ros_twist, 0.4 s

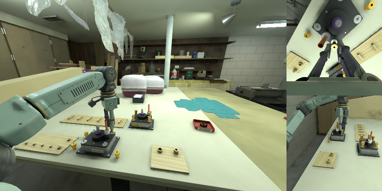R 696 -43 104, 0 0 -100, 97 23 0, 18. Base. Camera 243 -35 376, 89 -36 -28, -37 -93 0

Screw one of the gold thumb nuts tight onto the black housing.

twist: {linear: {x: 0.000, y: 0.000, z: -0.008}, angular: {x: 0.00, y: 0.00, z: 0.00}}
gripper: {position: 0.012}
cmd_vel: {linear: {x: 0.000, y: 0.000}, angular: {z: 0.000}}
